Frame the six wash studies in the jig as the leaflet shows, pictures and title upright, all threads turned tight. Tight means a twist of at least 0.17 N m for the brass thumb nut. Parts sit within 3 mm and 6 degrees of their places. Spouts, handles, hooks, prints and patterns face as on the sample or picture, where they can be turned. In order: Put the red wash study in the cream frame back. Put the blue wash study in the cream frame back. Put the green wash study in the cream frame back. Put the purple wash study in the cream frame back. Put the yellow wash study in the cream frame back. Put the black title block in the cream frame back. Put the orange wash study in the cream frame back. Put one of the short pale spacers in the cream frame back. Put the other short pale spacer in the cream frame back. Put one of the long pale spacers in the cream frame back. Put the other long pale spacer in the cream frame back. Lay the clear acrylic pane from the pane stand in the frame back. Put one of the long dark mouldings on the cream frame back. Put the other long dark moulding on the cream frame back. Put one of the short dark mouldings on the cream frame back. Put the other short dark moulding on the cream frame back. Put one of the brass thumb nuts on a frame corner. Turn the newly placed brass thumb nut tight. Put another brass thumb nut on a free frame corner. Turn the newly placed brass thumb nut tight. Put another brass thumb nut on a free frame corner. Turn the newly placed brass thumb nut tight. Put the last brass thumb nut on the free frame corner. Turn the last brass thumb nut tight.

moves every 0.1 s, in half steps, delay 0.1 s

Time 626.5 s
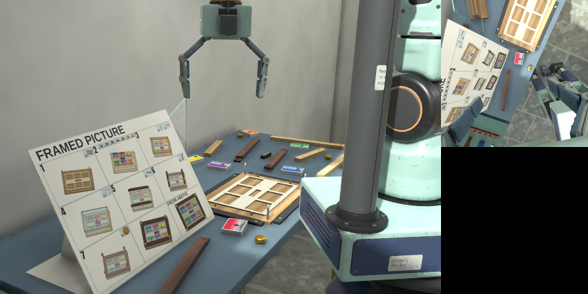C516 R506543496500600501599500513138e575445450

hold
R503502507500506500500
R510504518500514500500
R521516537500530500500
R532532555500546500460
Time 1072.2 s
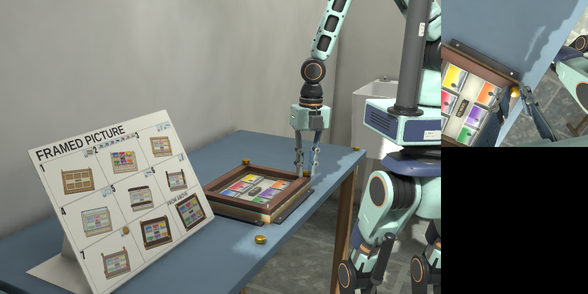C516 R565609576499600500597501525022e598458573

hold
hold
R500502500500500500479
hold
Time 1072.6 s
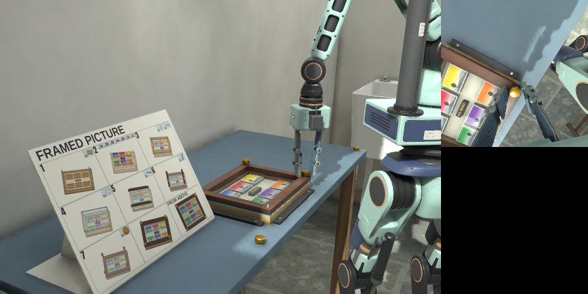C516 R565609576499600500597501525032e599458573

hold
hold
hold
hold
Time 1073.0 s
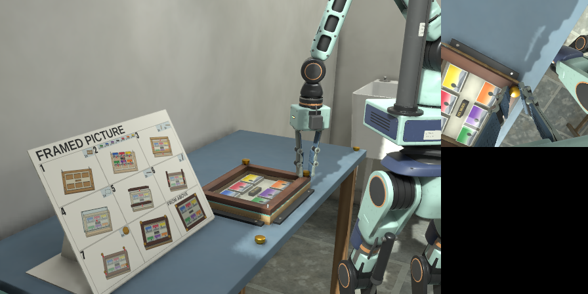C516 R565609576499600500597501525022e598458573

hold
hold
R500500500500500500510
hold
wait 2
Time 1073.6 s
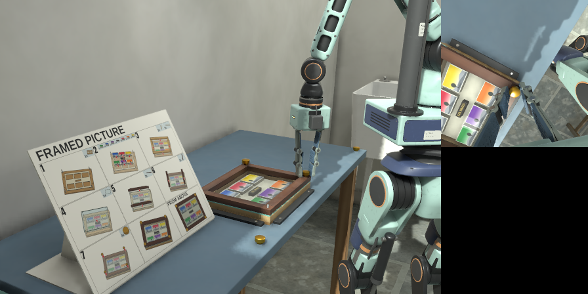C516 R565609576499600500597501525032e599458573

R500502500500500500480
hold
hold
hold
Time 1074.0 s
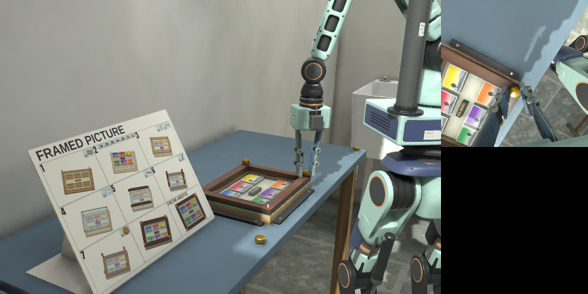C516 R565609576499600500597501525023e598458573

hold
hold
hold
hold
R500500498500500500510
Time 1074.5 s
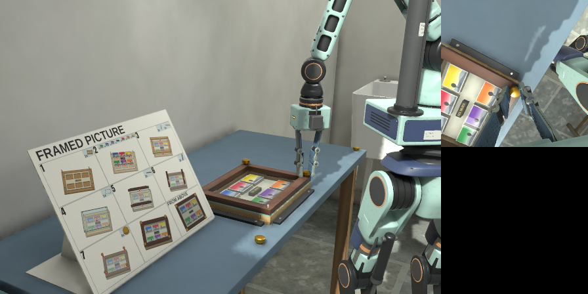C516 R565609576499600500597501525022e598458573

hold
hold
R500502500
R500502500500500500480
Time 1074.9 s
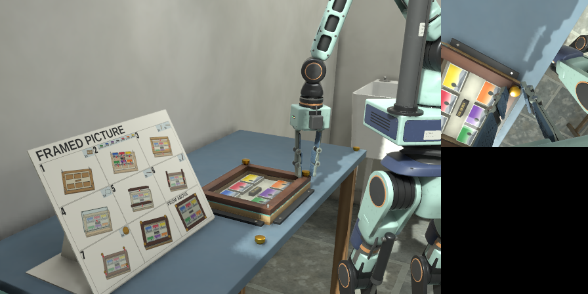C516 R565609576499600500597501525032e599458573

hold
hold
hold
hold
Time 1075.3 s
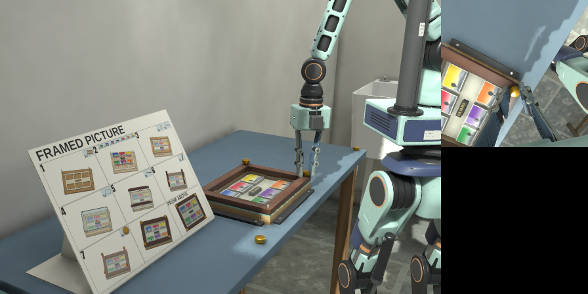C516 R565609576499600501597501525022e599458573

hold
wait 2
R498500500500500500510
hold
hold
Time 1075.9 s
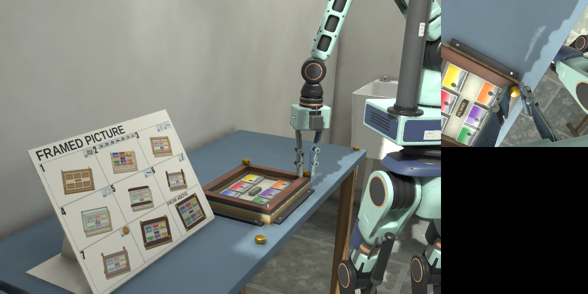C516 R564609576499600501597501525025e599458573

hold
R502502500500500500480
hold
hold
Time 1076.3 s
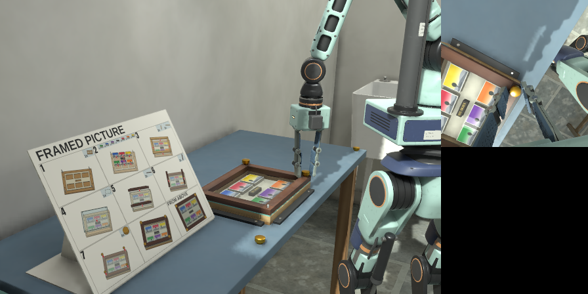C516 R565609576499600501597501525030e599458573

hold
hold
hold
hold
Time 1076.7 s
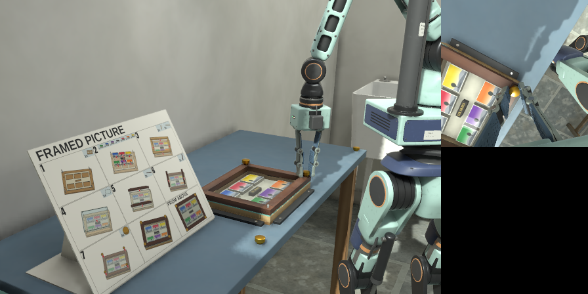C516 R565609576499600501597501525022e599458573

hold
R498500500500500500510
hold
hold
hold
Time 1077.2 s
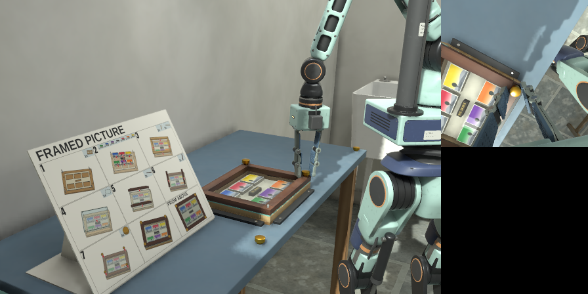C516 R564609576499600501597501525032e599458572

R502502500500500500480
hold
hold
hold
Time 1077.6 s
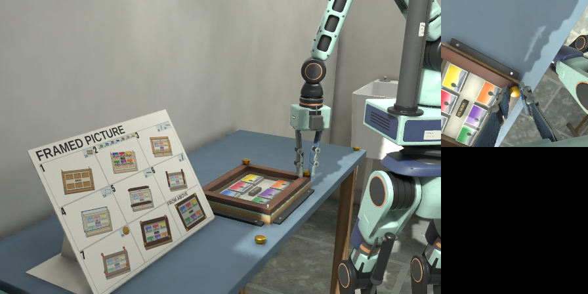C516 R565609576499600501597501525023e598458573

hold
hold
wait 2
R500500500500500500510
hold
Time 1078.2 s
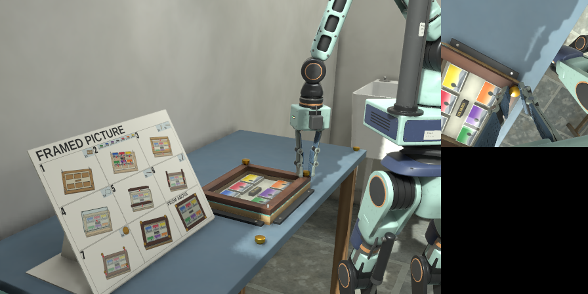C516 R565609576499600501597501525023e599458573

hold
hold
R500502500500500500479
hold
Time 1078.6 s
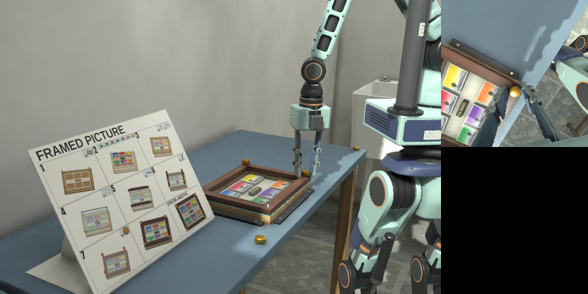C516 R565609576499600501597501525032e599458573

hold
hold
hold
hold
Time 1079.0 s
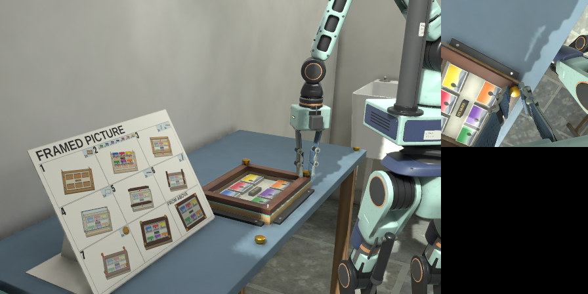C516 R565609576499600501597501525022e598458572

hold
hold
R500500500500500500510
hold
hold
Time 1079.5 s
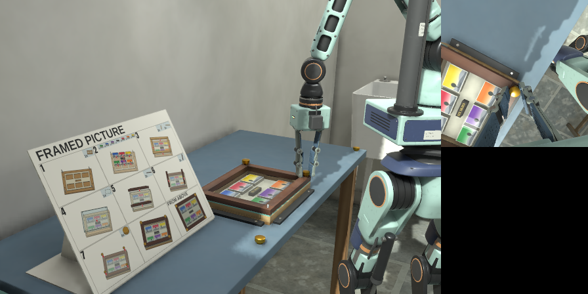C516 R565609576499600501597500525032e599458572

hold
R500502500500500500479
hold
hold
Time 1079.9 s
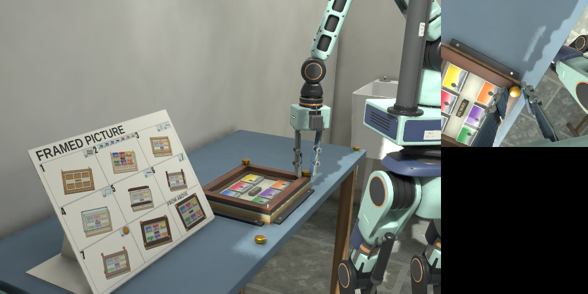C516 R565609576499600501597501525023e598458573

hold
hold
hold
hold
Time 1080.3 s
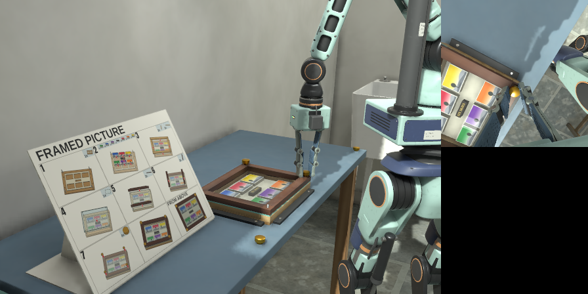C516 R565609576499600501597501525022e598458572

hold
R500500500500500500510
hold
hold
hold
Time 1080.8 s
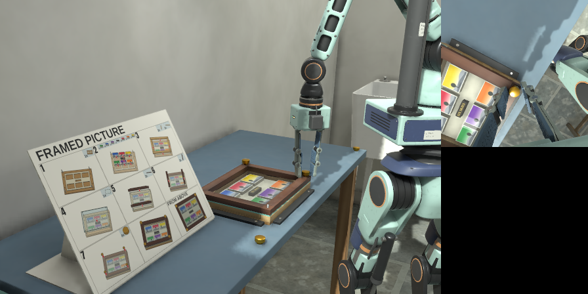C516 R565609576499600501597501525032e599458573

R500502500500500500479
hold
hold
hold
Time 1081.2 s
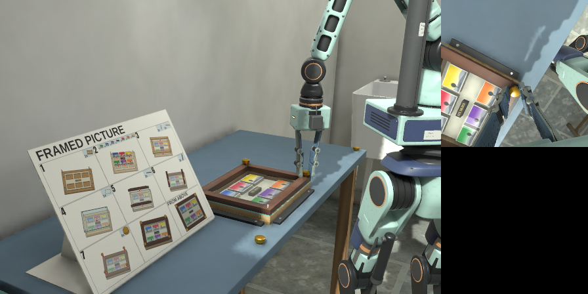C516 R565609576499600501597501525023e598458573

hold
hold
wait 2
R500500500500500500510
hold
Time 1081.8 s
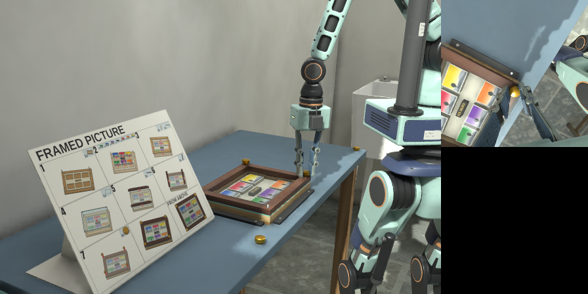C516 R565609576499600501597501525023e598458573

hold
hold
R498502500500500500479
hold
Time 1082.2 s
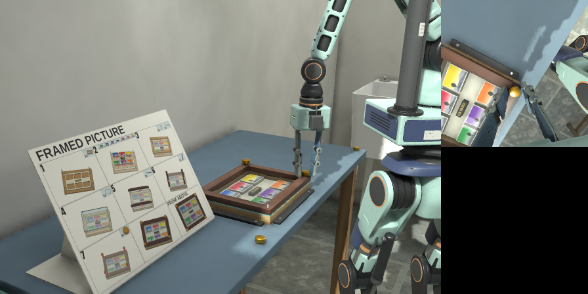C516 R565609576499600501597501525032e599458573

hold
hold
R500500500
hold
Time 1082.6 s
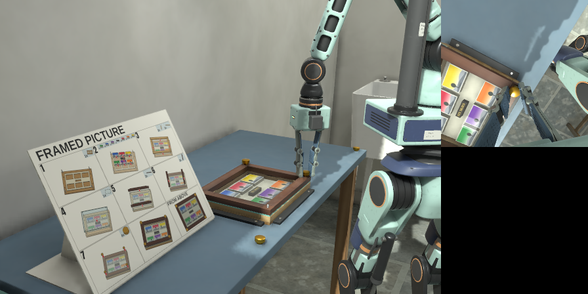C516 R565609576499600501597501525022e598458573

hold
hold
R500500500500500500510
hold
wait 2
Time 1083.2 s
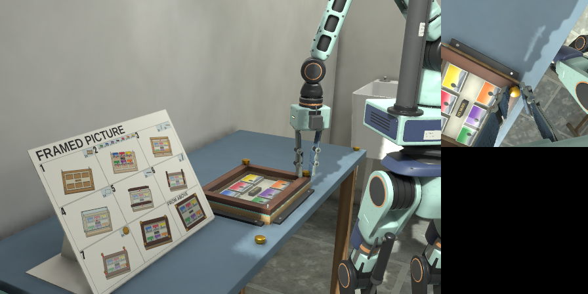C516 R565609576499600501597501525033e599458573

R500502500500500500479
hold
hold
hold
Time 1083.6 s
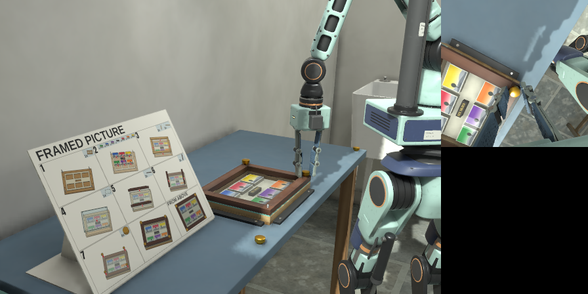C516 R565609576499600501597501525023e598458573

hold
hold
hold
hold
R500500500500500500510
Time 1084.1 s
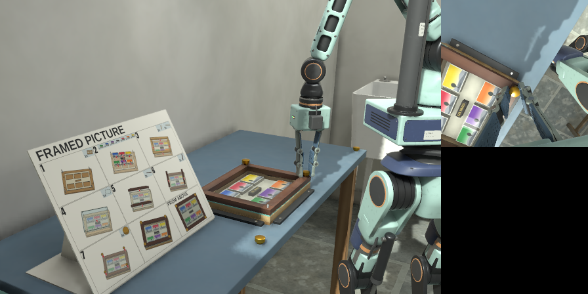C516 R565609576499600501597501525022e598458573

hold
hold
hold
R500502500500500500479
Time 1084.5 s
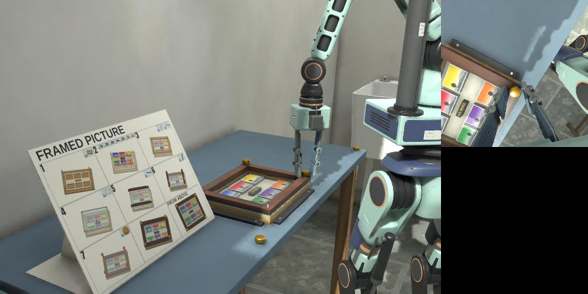C516 R565609576499600501597501525032e599458573

hold
hold
hold
hold
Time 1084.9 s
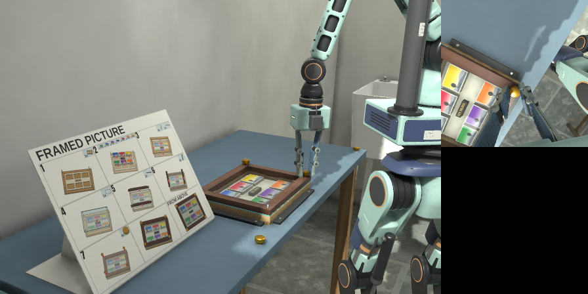C516 R565609576499600501597501525022e598458573

hold
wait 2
R500500500500500500510
hold
hold
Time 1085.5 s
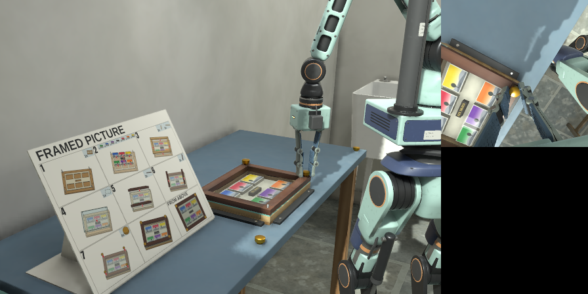C516 R565609576499600501597501525031e599458573

hold
R498502500500500500480
hold
hold
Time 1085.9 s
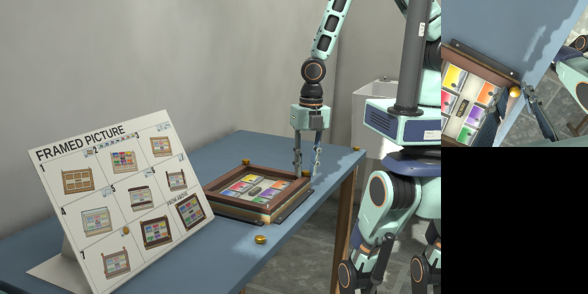C516 R565609576499600500597501525026e598458573

hold
R500500500
hold
hold
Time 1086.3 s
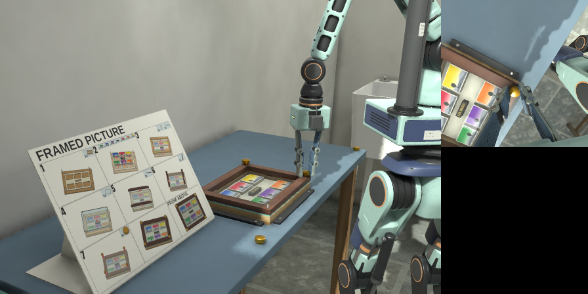C516 R565609576499600501597501525022e598458573

hold
R500500500500500500510
hold
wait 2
R500502500500500500479
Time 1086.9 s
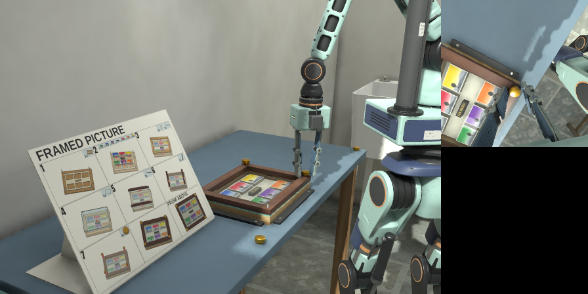C516 R565609576499600501597501525032e599458573

hold
hold
hold
hold
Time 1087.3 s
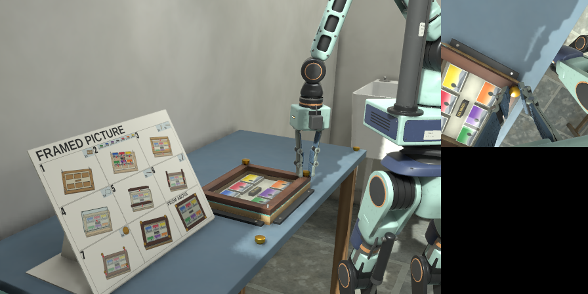C516 R565609576499600500597501525022e598458573

hold
hold
hold
R500500500500500500510
hold
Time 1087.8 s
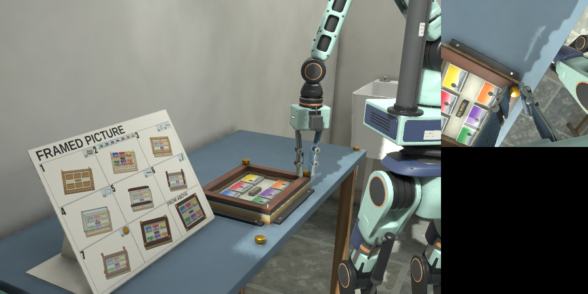C516 R565609576499600500597501525025e598458573

hold
hold
R500502500500500500479
hold
